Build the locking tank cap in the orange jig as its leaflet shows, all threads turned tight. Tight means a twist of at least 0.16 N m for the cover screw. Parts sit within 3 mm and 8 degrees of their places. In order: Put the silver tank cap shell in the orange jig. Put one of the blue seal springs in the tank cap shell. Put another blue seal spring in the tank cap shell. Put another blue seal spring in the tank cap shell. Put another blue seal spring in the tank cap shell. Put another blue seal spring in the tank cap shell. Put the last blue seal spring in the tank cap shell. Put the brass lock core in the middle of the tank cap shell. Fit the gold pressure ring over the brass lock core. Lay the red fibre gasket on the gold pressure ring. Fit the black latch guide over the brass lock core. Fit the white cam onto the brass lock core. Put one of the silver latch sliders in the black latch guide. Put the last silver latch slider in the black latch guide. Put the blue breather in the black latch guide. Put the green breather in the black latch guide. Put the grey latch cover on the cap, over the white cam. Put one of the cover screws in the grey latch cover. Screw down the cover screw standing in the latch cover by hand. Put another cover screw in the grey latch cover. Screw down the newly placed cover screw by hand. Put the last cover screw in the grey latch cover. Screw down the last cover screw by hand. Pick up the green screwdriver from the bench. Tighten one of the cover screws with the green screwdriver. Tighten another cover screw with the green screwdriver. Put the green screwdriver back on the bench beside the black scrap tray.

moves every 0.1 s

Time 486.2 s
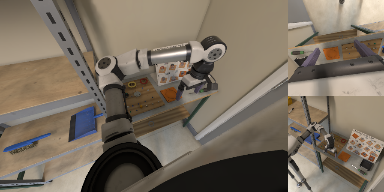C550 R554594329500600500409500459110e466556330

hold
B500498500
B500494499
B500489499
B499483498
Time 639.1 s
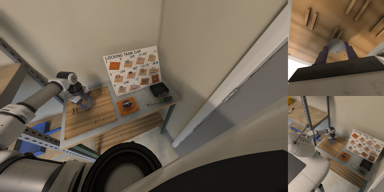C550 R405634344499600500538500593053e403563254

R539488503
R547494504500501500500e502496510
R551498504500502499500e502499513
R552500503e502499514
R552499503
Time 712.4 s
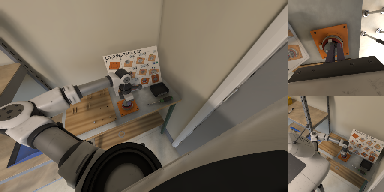C550 R473635345500600500536500407008e410565281

R500500500500553500500
R500500500500553500500
R500500500500553500500
R500499500500553500500
R500499500500553500500
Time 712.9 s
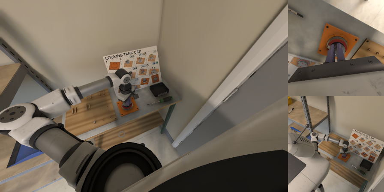C550 R473635345500600500443500418008e409567281

R500499500500553500500
R500499500500553500500
R500499500500554500500
R500499500500554500500
R500499500501553500500
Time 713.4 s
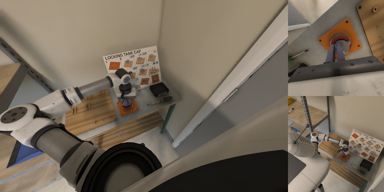C550 R473635345500600500400500503008e409569282

R500500500501553500500e500506500
R500499500500549500510
R500499500500531500504
R500499500500512500500
hold
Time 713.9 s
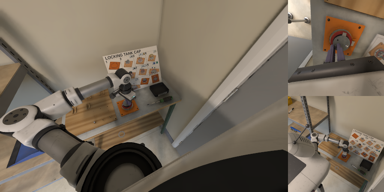C550 R473634345500600500424500565011e409570282

hold
hold
hold
hold
R500501500500478500500
R500501500500456500500
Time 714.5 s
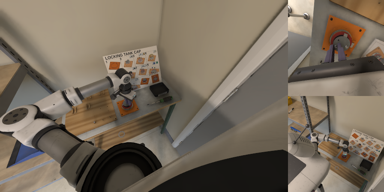C550 R473635345500600500411500547012e409570282

R500500500500448500500
R500499500500447500500
R500500500500447500500e500499500
R500500500500447500500
R500500500500447500500
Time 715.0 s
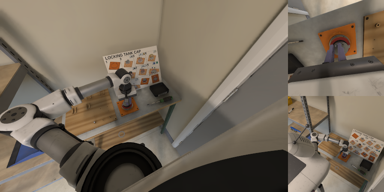C550 R473634345500600500412500453012e409569282

R500500500500447500500
R500500500500447500500
R500500500500447500500
R500500500500447500500e499500499
R500500500500446499500
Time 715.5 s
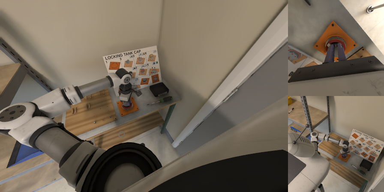C550 R473634345500600500490500400012e410567282

R500500500500446499500
R500500500500447500500
R500500500500447500500
R500500500500447500500
R500500500500447500500
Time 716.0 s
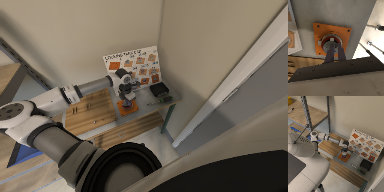C550 R473635345500600500578500437012e410565282

R500500500500447500500
R500500500500447500500e500498500
R500500500500447500500
R500500500500447500500
R500500500500447500500
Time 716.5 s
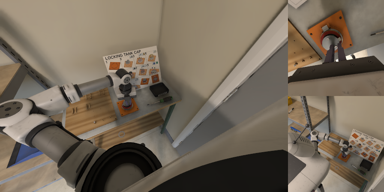C550 R473635345500600500595500530012e410563282

R500500500500447500500
R500500500500447500500
R500500500500447500500
R500500500500447500500
R500500500500447500500e501497500
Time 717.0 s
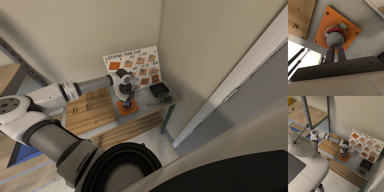C550 R473635345500600500528500596012e411559282

R500499500500447500500
R500499500500447500500
R500500500500450500500
R500501500500468500500
R500500500
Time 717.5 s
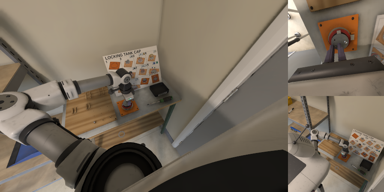C550 R473634345500600500453500588012e412555282

hold
R500500500500500500488
R500500500
hold
hold
hold
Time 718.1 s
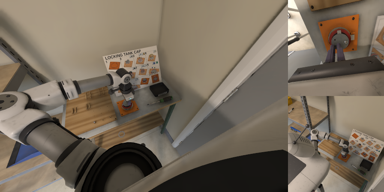C550 R473634345500600500453500588008e412555282

hold
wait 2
R500500500500522500500
R500500500500543500500
R500500500500552500500
R500500500500552500500
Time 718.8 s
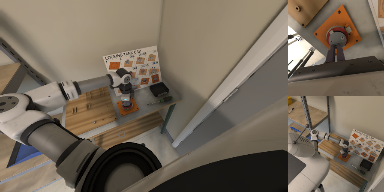C550 R473634345500600500511500599008e411557282

R500500500500552500500
R500500500500553500500e497510499
R500500500500553500500
R500500500500552500500
R500500500500552500500
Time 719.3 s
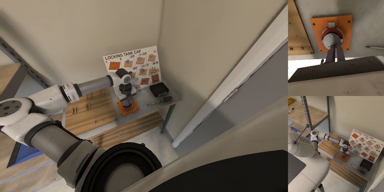C550 R473635345500600500588500547008e410561282

R500500500500553500500
R500500500500553500500
R500500500500552500500
R500500500500552500500
R500500500500552500500
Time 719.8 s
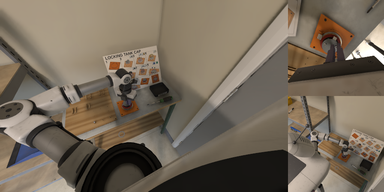C550 R473635345500600500589500454008e410563282

R500500500500553500500
R500500500500553500500e500507501
R500500500500552500500
R500500500500552500500
R500500500500553500500
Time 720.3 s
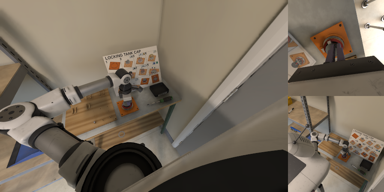C550 R473635345500600500512500401008e409566282

R500500500500553500500
R500500500500552500500
R500500500500552500500
R500500500500553500500
R500500500500549500510
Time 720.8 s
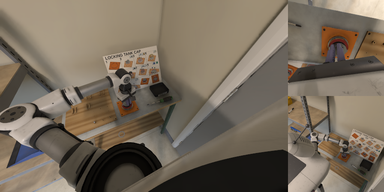C550 R473635345500600500425500434008e409568282

R500500500500531500504
R500500500500512500500
hold
hold
hold
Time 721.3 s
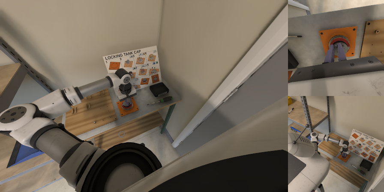C550 R473635345500600500414500449012e409568282

hold
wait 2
R497494498500498500500
R493489496500496500500
R487489493500492500500e494498485
R481492489500488500507
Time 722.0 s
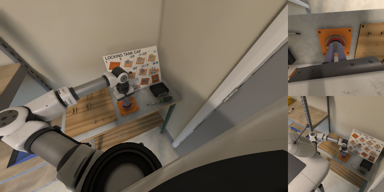C550 R469631343500600500419500441012e408567278

R476496486500485500500
R474498485500483500500
R473499485500482500500
R472499485500482500500
R472500484500482500500
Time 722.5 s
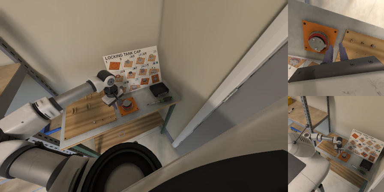C550 R455630335501600501442501419019e404566262

R472500484499482500500
R472500484499483501500
R472500484500483501500
R472500483500482500500
R472500484500482500500
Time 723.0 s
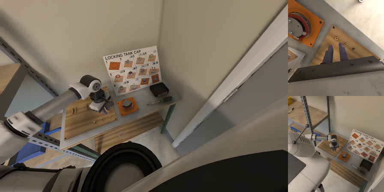C550 R440630326500600500471500404019e402565246

R473500484500482500500
R473500484500482500500
R473502484499483500500
R474504485499484500500
R476510487500485500500
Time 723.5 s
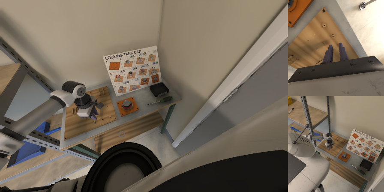C550 R426631318500600500503500400019e403564232

R480515489500487500500
R488516493500492501500
R496514497
R499508499500499500500
R500503500
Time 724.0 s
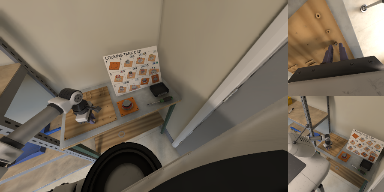C550 R422638315500600500513500401019e404567227

hold
hold
hold
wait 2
R500505500
R499510500
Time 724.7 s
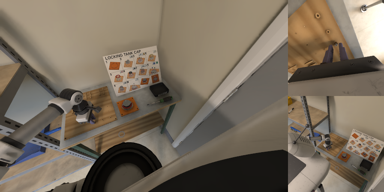C550 R422639316500600500513500401019e404568228

R499511500
R500509500
hold
hold
R500500500500500500480
hold
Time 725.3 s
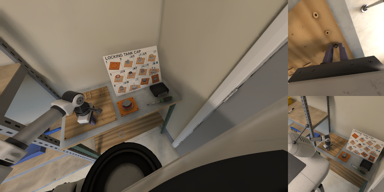C550 R422642316500600500513500401019e404570228

hold
hold
hold
hold
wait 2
R500492500
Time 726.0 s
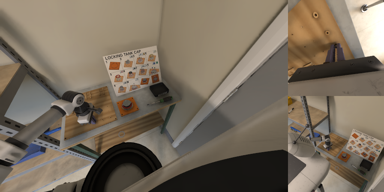C550 R422642316500600500513500401008e404570228

R500483500e501494500
R502475501e501491500
R506472504
R518476511500499500500
R531484518500498500500
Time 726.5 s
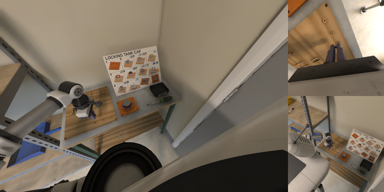C550 R427629319500600500514500401008e404564230

R540492523500498500500
R543497526500497500500
R544500527500497500500
R545500527500498499500
R545500526500498499500
